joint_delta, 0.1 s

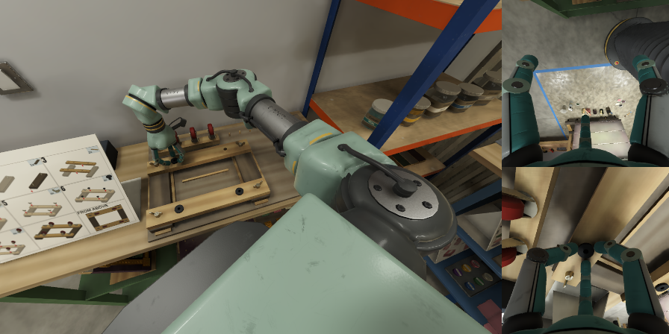R joints 85 19 -98 62 -119 96 39, 612 -138 74, -2 -1 -100, -91 41 1, 29, tips 0 -21 146, 21 12 147, -19 12 146. L joints -10 121 12 122 -90 88 -81, 347 397 281, 0 0 -100, 0 -100 0, 142, tips 0 82 147, 71 -41 147, -71 -41 147. Torso joints 434. Base. Head -42 52. Camera 82 -49 603, 45 -42 -79, -68 -74 0

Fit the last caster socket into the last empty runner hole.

R530533498534508522489506t500496501i502501499m496502500 L501500500501500500501500 B500500500
